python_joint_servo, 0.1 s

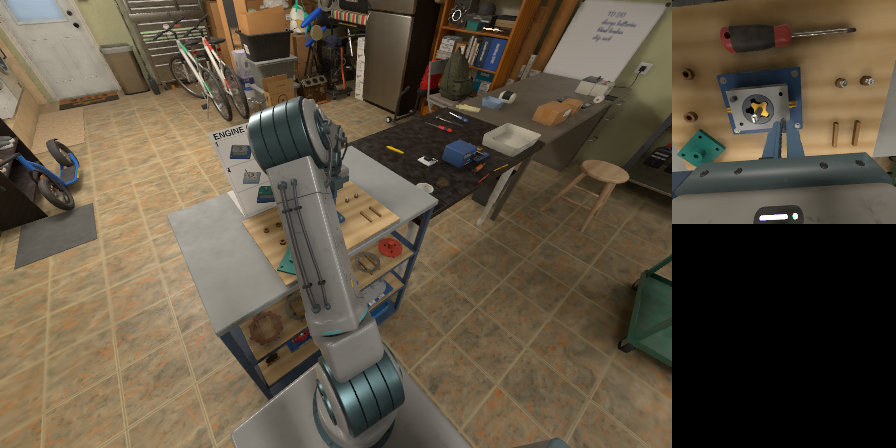R joints 9 36 -33 92 22 59 -47, 524 -288 90, -1 0 -100, -2 -100 0, 7. Torso joints 529. Base. Camera -12 100 643, 56 -43 -70, -61 -79 0
arm.servo_j([0.158, 0.637, -0.574, 1.599, 0.381, 1.026, -0.826])
arm.gripper.move(0.007)
torso.move(0.529)
base.move(0.000, 0.000, 0.000)

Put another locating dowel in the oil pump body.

arm.servo_j([0.158, 0.639, -0.573, 1.599, 0.382, 1.024, -0.827])
arm.gripper.move(0.000)
